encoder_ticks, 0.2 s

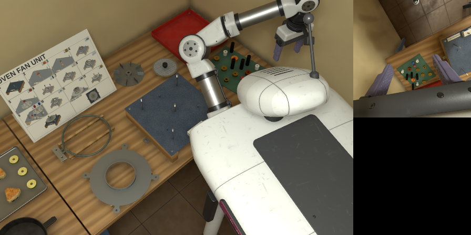R joints -7 118 52 103 50 115 64, 435 -287 400, 0 0 -100, -1 100 0, 76. Torso joints 641. Base. Camera -189 450 1311, 50 -26 -83, -45 -89 0
1968,3392,2635,3225,2612,3356,2772,76,641,0,0,2048

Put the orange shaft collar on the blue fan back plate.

1954,3349,2687,3216,2682,3344,2804,43,641,0,0,2048
